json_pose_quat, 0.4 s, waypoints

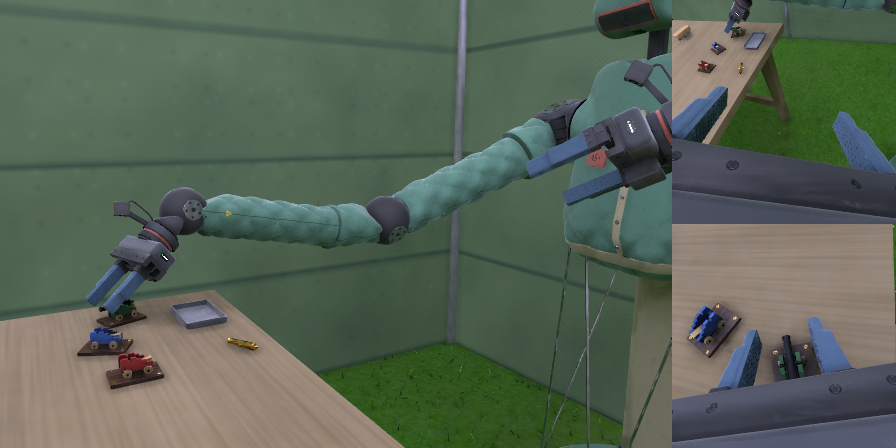R 1190 -11 43, 67 40 -63, 51 -86 0, 50. L 608 361 255, 54 -71 -46, -84 -40 -37, 110. Camera 1101 935 322, -31 -93 -17, -95 32 0
{"right": {"position": [1.190, -0.011, 0.043], "rotation": [0.116, -0.870, -0.239, -0.415], "gripper": 0.050}, "left": {"position": [0.608, 0.361, 0.255], "rotation": [0.126, 0.668, -0.532, 0.505], "gripper": 0.110}}

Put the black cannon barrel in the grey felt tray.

{"right": {"position": [1.190, -0.011, 0.042], "rotation": [0.113, -0.869, -0.241, -0.417], "gripper": 0.000}, "left": {"rotation": [0.126, 0.667, -0.533, 0.505]}}
